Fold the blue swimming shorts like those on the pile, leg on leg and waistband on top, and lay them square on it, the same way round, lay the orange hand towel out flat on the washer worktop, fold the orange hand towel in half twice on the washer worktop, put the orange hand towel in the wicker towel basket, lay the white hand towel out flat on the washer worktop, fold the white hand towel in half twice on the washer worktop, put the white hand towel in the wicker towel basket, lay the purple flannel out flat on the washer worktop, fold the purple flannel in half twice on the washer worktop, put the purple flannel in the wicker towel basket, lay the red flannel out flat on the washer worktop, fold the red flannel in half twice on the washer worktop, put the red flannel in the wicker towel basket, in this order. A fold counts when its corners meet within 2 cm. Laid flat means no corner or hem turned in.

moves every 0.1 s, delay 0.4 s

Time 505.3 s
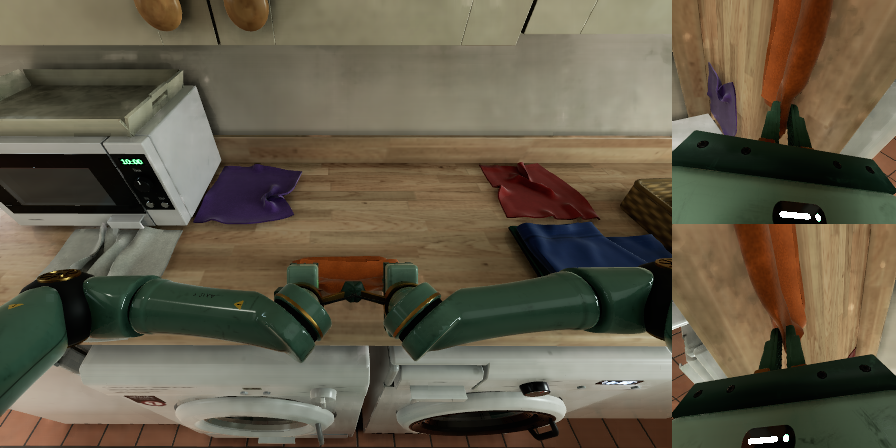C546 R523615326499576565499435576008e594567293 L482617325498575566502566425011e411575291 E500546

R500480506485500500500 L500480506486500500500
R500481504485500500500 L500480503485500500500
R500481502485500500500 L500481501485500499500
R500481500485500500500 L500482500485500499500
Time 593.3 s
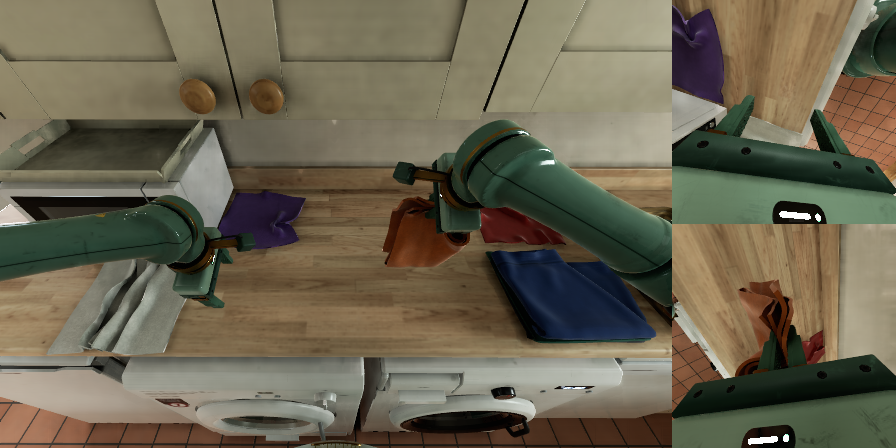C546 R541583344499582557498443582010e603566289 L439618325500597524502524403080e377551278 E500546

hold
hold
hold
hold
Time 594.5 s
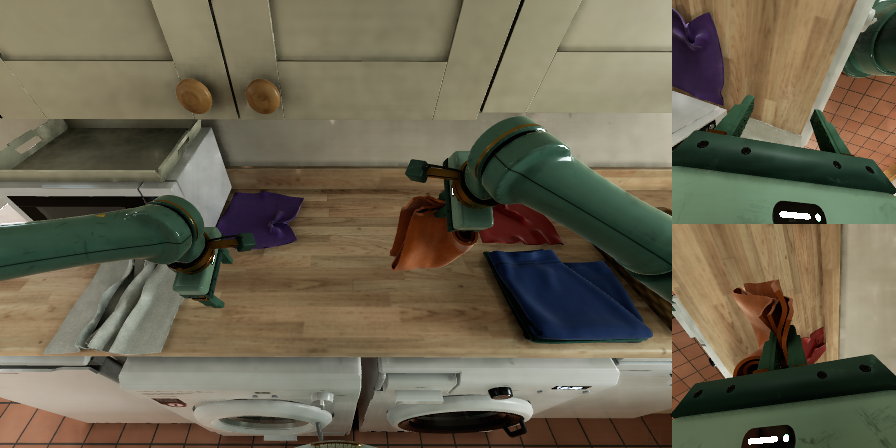C546 R544583344499583556498443582010e606565286 L440618325500597524502524403080e377551278 E500546

B500467501
B500463501
B499459500
B499456500
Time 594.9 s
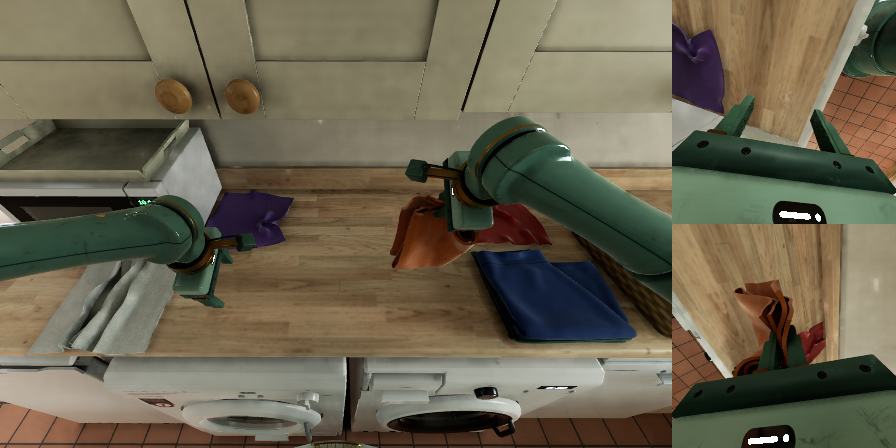C546 R544583344499582557498443582010e606565286 L440618325500597524502524403080e377551278 E500546

B500454500
B500451501
B500448501
B500446500
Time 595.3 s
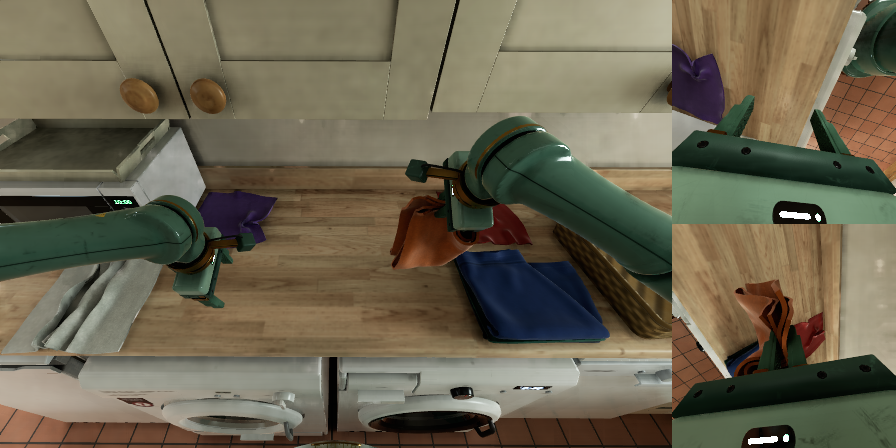C546 R544583344499583556498444582010e606565286 L440618325500597524502524403080e377551278 E500546

B500445500
R501500499 B500444501
B499442501
B499441500
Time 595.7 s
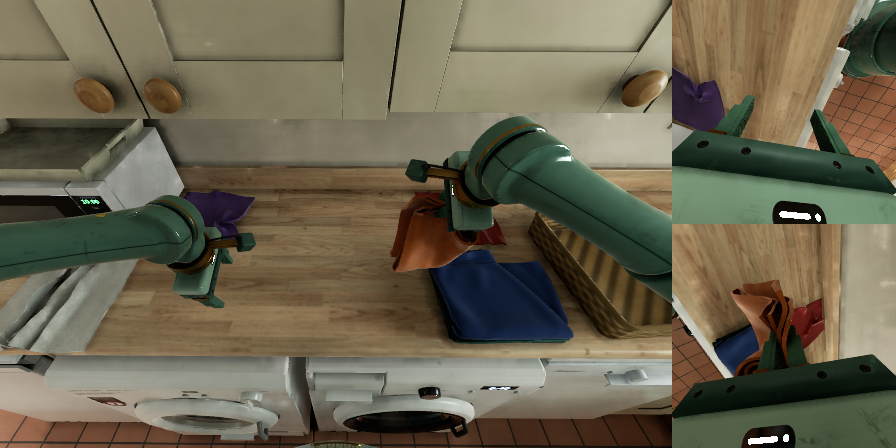C546 R544583344499583556498444583010e606565286 L440618325500597524502524403080e377551278 E500546

B500441500
B500441501
L500500500 B500441501
B500441500
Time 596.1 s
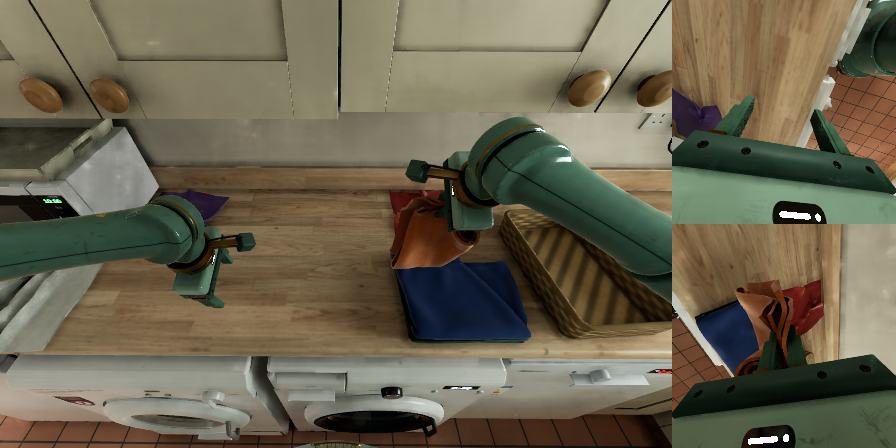C546 R544583344499583556498443582010e606565286 L440618325500597524502524403080e377551278 E500546

B500442500
B499444501
B499445501
L499500499501500500500 B500446500
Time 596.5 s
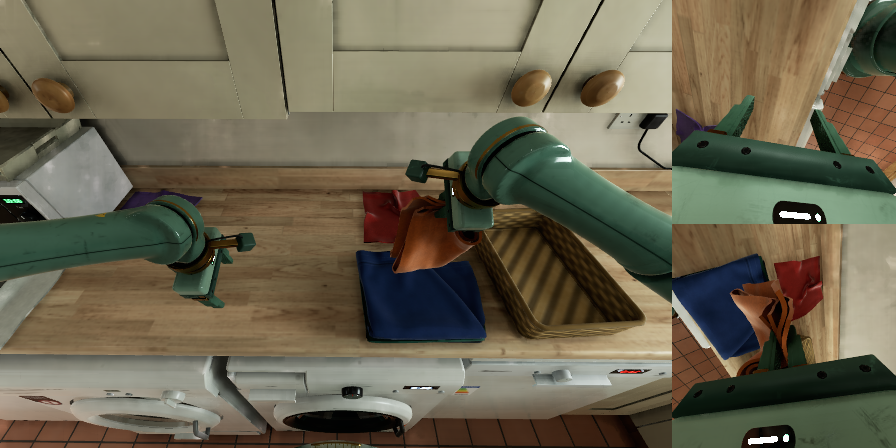C546 R544583344499583556498444583010e606565286 L440618325500597524502524403080e377551278 E500546

B500449500
B500452501
B500454501
B500456500
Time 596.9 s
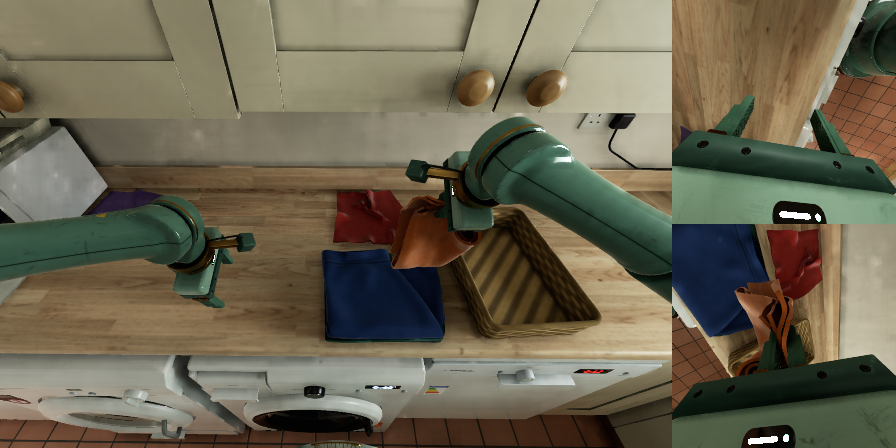C546 R544583344499582557498443582010e606565287 L440618325500597524502524403080e377551278 E500546

B500460500
L500499500 B500464500
B499467500
B499470500
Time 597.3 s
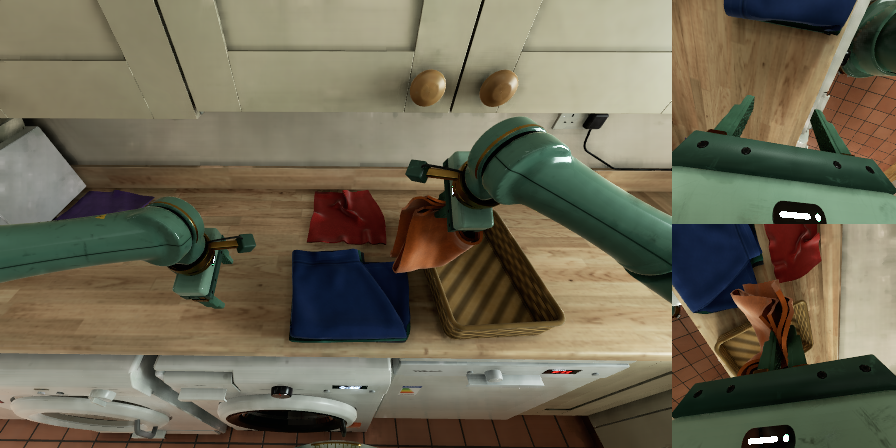C546 R544583344499583556498444582010e606565286 L440618325500597525502525403080e377551278 E500546

B500474501
B500479501
B500483500
B500487500
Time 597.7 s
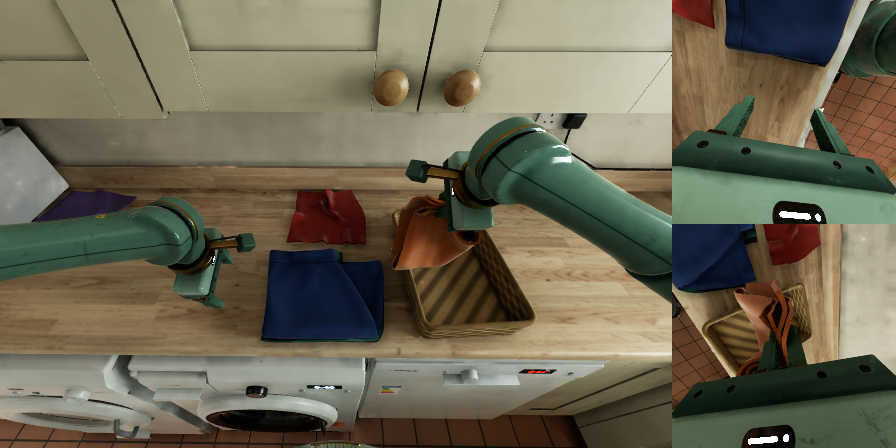C546 R544583344499583556498444582010e606565286 L440618325500597525502525403080e377551278 E500546

B500491500
hold
hold
hold
